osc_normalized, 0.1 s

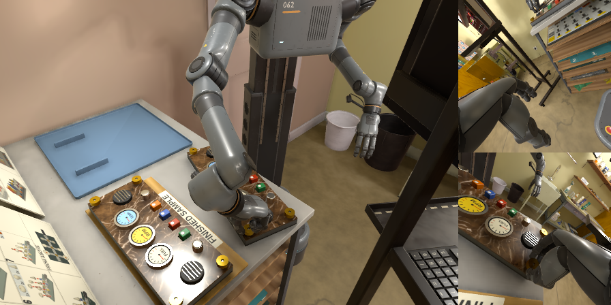R 602 -318 929, 1 1 -100, -22 98 0, 18, tips 17 30 122, 25 65 124, 6 65 123, -13 40 63. L 252 250 842, 0 0 -100, -87 50 0, 80, tips 17 2 123, 28 -94 124, 6 -95 125, -17 -96 121. Base. Camera 1066 -492 1533, -77 20 -60, 24 97 1

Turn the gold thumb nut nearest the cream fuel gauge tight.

[-0.001, -0.003, 0.002, -0.001, 0.001, -0.165, 0.93, 0.000, 0.000, 0.000, 0.000, 0.000, 0.000, 0.000, 0.000, 0.000, 0.000, 0.000, 0.000, 0.000, 0.000, 0.000, 0.000, 0.000, 0.000, -0.67, 0.000, 0.000, 0.000, 0.000, 0.000, 0.000, 0.000, 0.000, 0.000, 0.000, 0.000, 0.000, 0.000, 0.000, 0.000]
